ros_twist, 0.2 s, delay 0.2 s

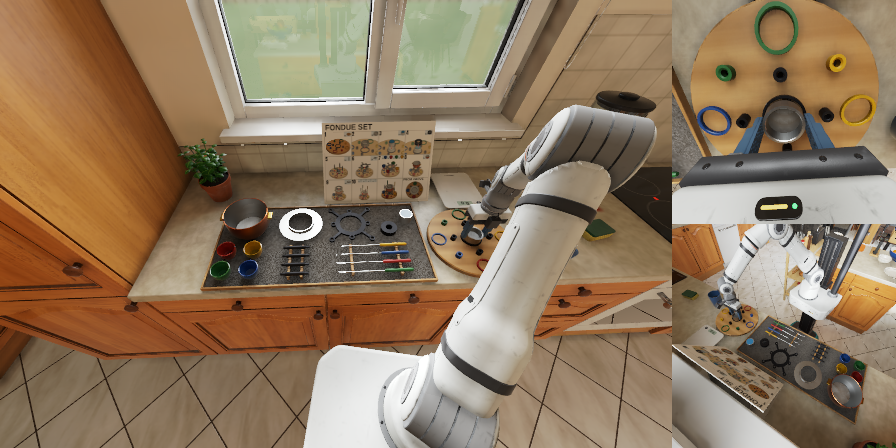R 580 -233 47, 0 1 -100, 18 -98 0, 57. Base. Camera 2 161 686, 65 9 -75, 13 -99 0

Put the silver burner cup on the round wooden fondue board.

twist: {linear: {x: 0.003, y: -0.001, z: -0.013}, angular: {x: 0.00, y: 0.00, z: 0.00}}
gripper: {position: 0.048}
cmd_vel: {linear: {x: 0.000, y: 0.000}, angular: {z: 0.00}}
